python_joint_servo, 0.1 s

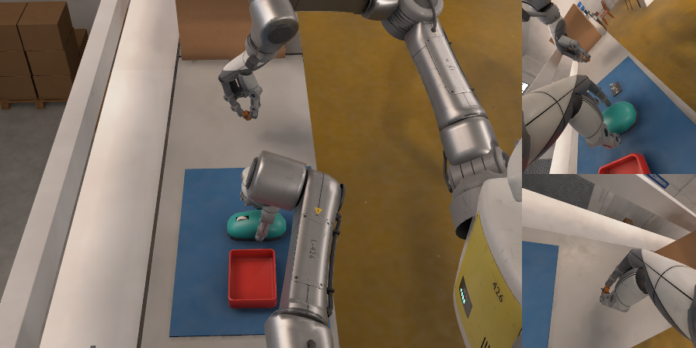R joints -36 120 55 92 -81 88 -127, 496 -462 70, -19 14 -97, 77 -59 -23, 7, tips 16 35 134, 17 68 135, 7 48 70, -11 45 62. L joints 101 31 -62 111 90 -61 15, 490 -189 32, 14 -3 -99, 0 100 -3, 41, tips 12 -10 134, 18 -86 136, 7 -48 69, -12 -47 61. Torso joints 589. Camera 549 620 891, -5 -73 -68, -100 8 -1
right.servo_j([-0.633, 2.095, 0.956, 1.606, -1.408, 1.544, -2.215])
right.gripper.move(0.007)
right.move_thumb(0.016, 0.035, 0.134)
right.move_index(0.017, 0.068, 0.135)
right.move_middle(0.007, 0.048, 0.070)
right.move_ring(-0.011, 0.045, 0.062)
left.servo_j([1.756, 0.533, -1.086, 1.943, 1.570, -1.065, 0.265])
left.gripper.move(0.041)
left.move_thumb(0.012, -0.010, 0.134)
left.move_index(0.018, -0.086, 0.136)
left.move_middle(0.007, -0.048, 0.069)
left.move_ring(-0.012, -0.047, 0.061)
torso.move(0.589)

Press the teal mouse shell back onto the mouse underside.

right.servo_j([-0.619, 2.102, 0.970, 1.636, -1.368, 1.510, -2.235])
right.gripper.move(0.000)
right.move_thumb(0.016, 0.041, 0.132)
right.move_index(0.017, 0.062, 0.133)
left.servo_j([1.784, 0.555, -1.046, 1.928, 1.628, -1.095, 0.243])
left.gripper.move(0.038)
left.move_thumb(0.012, -0.014, 0.134)
left.move_index(0.016, -0.087, 0.136)
left.move_middle(0.007, -0.047, 0.074)
left.move_ring(-0.011, -0.044, 0.068)
